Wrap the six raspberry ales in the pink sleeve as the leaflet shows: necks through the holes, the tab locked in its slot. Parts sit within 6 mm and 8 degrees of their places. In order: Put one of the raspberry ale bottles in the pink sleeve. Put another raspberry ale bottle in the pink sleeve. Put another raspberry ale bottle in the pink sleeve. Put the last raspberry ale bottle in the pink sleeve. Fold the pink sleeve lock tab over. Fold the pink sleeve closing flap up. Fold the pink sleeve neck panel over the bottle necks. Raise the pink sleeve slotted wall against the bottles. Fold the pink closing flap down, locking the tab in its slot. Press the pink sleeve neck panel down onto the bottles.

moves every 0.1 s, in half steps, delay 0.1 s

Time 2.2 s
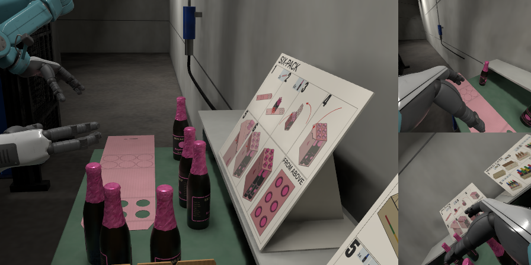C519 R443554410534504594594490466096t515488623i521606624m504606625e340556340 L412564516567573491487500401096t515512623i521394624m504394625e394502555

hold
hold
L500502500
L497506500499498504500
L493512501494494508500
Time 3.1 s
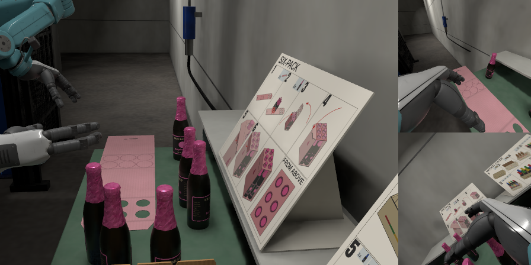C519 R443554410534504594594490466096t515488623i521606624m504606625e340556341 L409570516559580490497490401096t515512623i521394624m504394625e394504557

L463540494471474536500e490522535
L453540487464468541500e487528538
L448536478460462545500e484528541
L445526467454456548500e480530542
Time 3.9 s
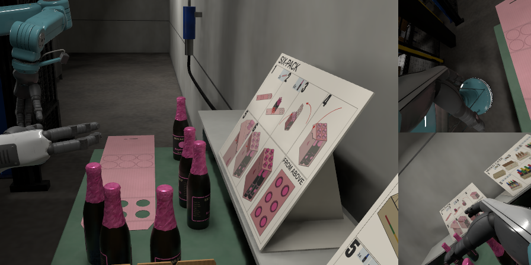C519 R443554410534504594594490466096t515488623i521606624m504606625e340556340 L387580502517588456569457441096t515512623i521394624m504394625e387514573

L502432428434424556500e456536552
L533410434431418556500e451534550
L570392448429410556500e446532550
L606376469427404557500e446532545
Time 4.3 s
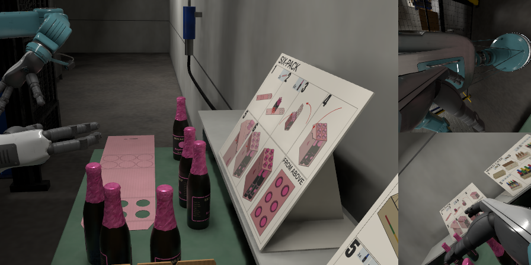C519 R443554410534504594594490467096t515488623i521606624m504606625e340556340 L390563486521566427598481510096t515512623i521394624m504394625e378521584

L643368497426400556500e450530538
L669372525426400556500e463530525
L683386545429404556500
L682408554434412553500
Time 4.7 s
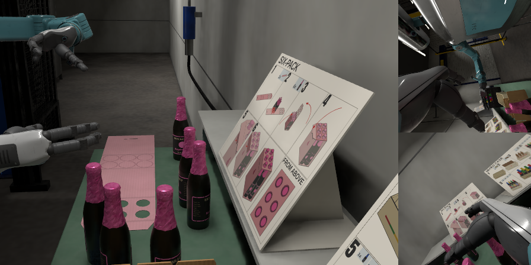C519 R443554410534504594594490466096t515488623i521606624m504606625e340556340 L423534487554541427561541568096t515512623i521394624m504394625e368527591

L671432551437422550500
L656454546439430549500
L642476540443438550500
L627498533444444552500
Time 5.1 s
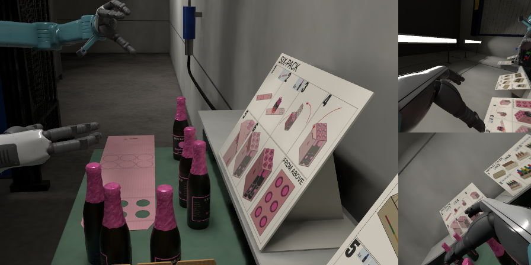C519 R443554410534505594594490466096t515488623i521606624m504606625e340556340 L464521499576539448492585552096t515512623i521394624m504394625e374535586

L611518525446448553500
L596540524447452555500
L579558521450456555500
L562574515453460557500
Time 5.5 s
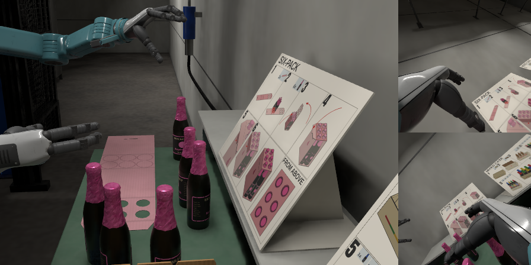C519 R443554410534505594594490466096t515488623i521606624m504606625e340556340 L483527505575551457449585512096t515512623i521394624m504394625e381543577

L545584509455464557500e523546438
L530590505460466556500e518546438
L517594497465470553500e515540444
L504590490468474551500e512532449
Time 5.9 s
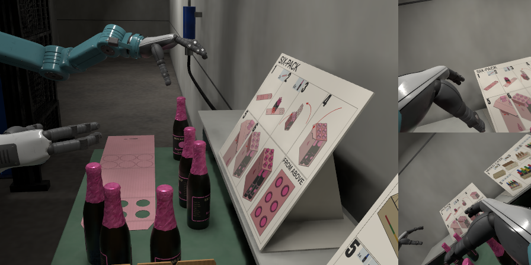C519 R443554410534504594594490466096t515488623i521606624m504606625e340556340 L491546507561566456421554471096t515512623i521394624m504394625e386552564

L496584487473478546500e508528456
L489574486478482541500e505522462
L486566486481486535500e503520466
L486552486484488530500
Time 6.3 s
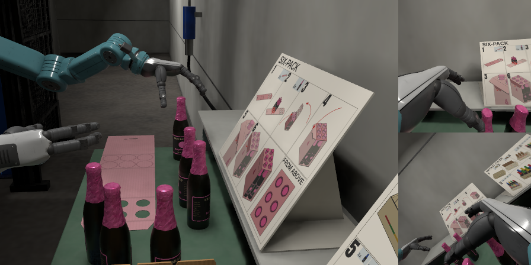C519 R443554410534504594594490466096t515488623i521606624m504606625e340556340 L489564504544574450414518452096t515512623i521394624m504394625e388558555

L487540487490492524500
L489526491493494515500
L493514496497496508500
L497506497499500504500
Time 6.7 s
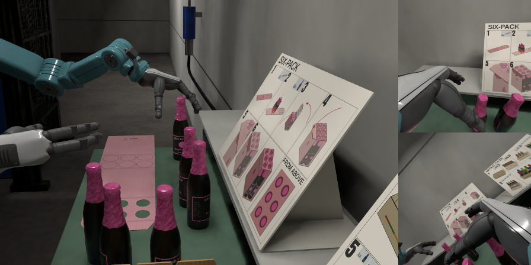C519 R443554410534504594594490466096t515488623i521606624m504606625e340556340 L486572502536576446416501446096t515512623i521394624m504394625e389560550

hold
hold
Lm500501500
R500500500496502504500t500506501i500494501m500494500 L499496501500496497500t500494501i500506501m500506500
R500502497490506507500t500511501i500489501m500488500 L497492503497492497500t500489501i500511501m500512500
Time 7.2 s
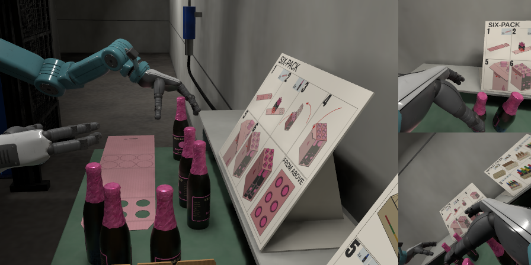C519 R443554410534504594594490466096t515488623i521606624m504606625e340556340 L486572502534577446416500446096t515512623i521394624m504394625e389560550

R503506492484512513500t500511501i500488501m500488500 L494490503497490497500t500488501i500512501m500512500
R506512489480516517500t500512500i500488500m500488500 L493488501496488496500t500487500i500512500m500512500
R507516487476516518500t500512500i500489500m500488500 L499498496497490497500t500488500i500511500m500512500
R509516486474516520500t500501500i500501500m500499500 L504508490499494499500t500499500i500499500m500501500
